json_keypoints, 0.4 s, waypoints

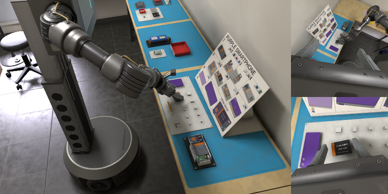R 540 -183 43, 63 26 -73, 38 -92 0, 71. L 395 69 602, 38 -65 -66, -89 -46 -6, 110. Base. Camera 459 -1164 958, -6 72 -69, 100 1 -7
{"right": {"points": [464.8, -214.4, 130.7, 523.0, -141.0, 43.0, 557.9, -225.1, 43.0]}, "left": {"points": [349.5, 146.3, 681.8, 337.2, 39.0, 598.4, 452.6, 98.3, 606.5]}, "base": [0.0, 0.0, 0.000]}

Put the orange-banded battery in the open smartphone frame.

{"right": {"points": [465.7, -214.7, 113.7, 524.5, -141.8, 26.0, 558.7, -226.1, 26.0]}, "left": {"points": [349.4, 146.4, 681.8, 337.2, 39.1, 598.4, 452.6, 98.4, 606.5]}}
